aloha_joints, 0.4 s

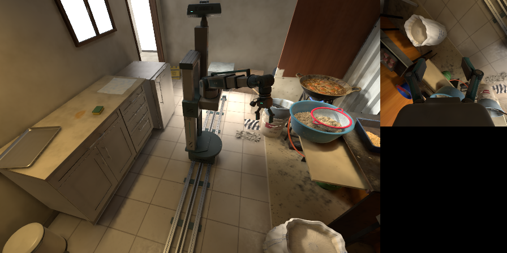R joints 50 114 92 92 -4 -93 -98, 465 -527 391, 17 -33 -93, -70 63 -35, 79. Torso joints 555. Base. Camera 271 -1392 1053, -22 72 -66, 96 26 -5
[0.878, 1.990, 0.092, 0.092, -0.078, -1.617, -1.710, 0.82, 0.555, 0.000, 0.000, 0.000]

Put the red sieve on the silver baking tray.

[0.717, 1.969, 0.082, 0.082, -0.047, -1.575, -1.670, 0.78, 0.555, 0.000, 0.000, 0.000]
